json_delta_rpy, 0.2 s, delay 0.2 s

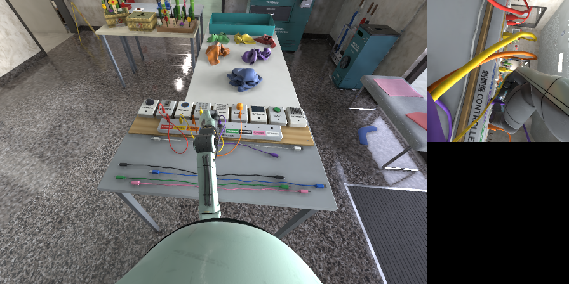R 735 47 61, 67 -56 -49, 69 71 12, 9, tips 22 37 129, 24 76 130, 8 53 90, -14 48 80. Base. Camera 106 8 678, 63 7 -77, 11 -99 0

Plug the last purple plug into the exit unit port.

{"arm": {"position": {"x": -10.6, "y": 9.0, "z": 22.7}, "rotation": {"roll": 2.7, "pitch": 3.5, "yaw": -0.4}}}
